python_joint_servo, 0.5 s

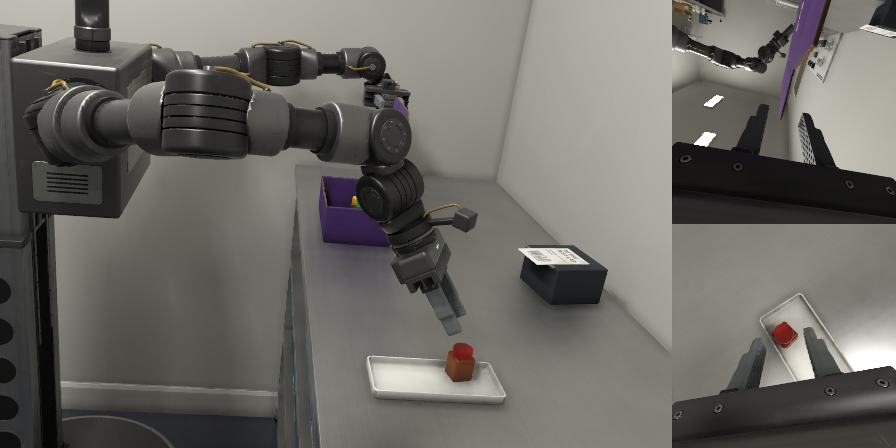R joints 117 52 -122 88 -61 -13 -35, 661 -503 100, 53 -22 -82, -38 -93 0, 46. L joints 97 28 -94 28 -65 94 31, 678 235 264, -4 -100 0, 100 -4 -2, 36. Torso joints 686. Base. Camera 356 -1336 543, 13 93 -35, 99 -10 11
right.servo_j([2.035, 0.913, -2.127, 1.536, -1.057, -0.224, -0.603])
right.gripper.move(0.046)
left.servo_j([1.689, 0.487, -1.641, 0.497, -1.139, 1.638, 0.534])
left.gripper.move(0.036)
torso.move(0.686)
base.move(0.000, 0.000, 0.000)

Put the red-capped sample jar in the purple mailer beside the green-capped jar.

right.servo_j([1.958, 0.894, -2.130, 1.467, -0.982, -0.232, -0.641])
